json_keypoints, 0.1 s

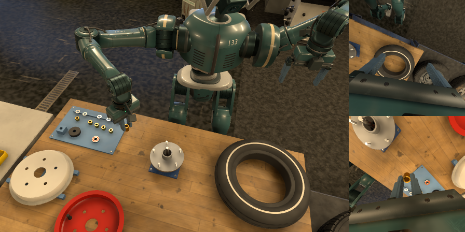R 432 -320 169, 0 0 -100, 74 -67 0, 19. L 308 280 362, 0 0 -100, 0 100 0, 110. Base. Camera 981 -126 894, -65 -2 -76, -8 100 5
{"right": {"points": [432.7, -320.6, 289.5, 418.1, -307.4, 169.5, 446.7, -333.4, 169.4]}, "left": {"points": [308.6, 279.6, 481.9, 308.5, 344.6, 361.9, 308.5, 214.6, 361.8]}, "base": [0.0, 0.0, 0.000]}

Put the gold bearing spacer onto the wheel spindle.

{"right": {"points": [449.3, -266.4, 309.5, 441.3, -259.0, 189.6, 456.4, -272.7, 189.4]}, "left": {"points": [308.6, 279.7, 482.2, 308.6, 344.7, 362.2, 308.6, 214.7, 362.2]}, "base": [0.1, 0.0, 0.000]}
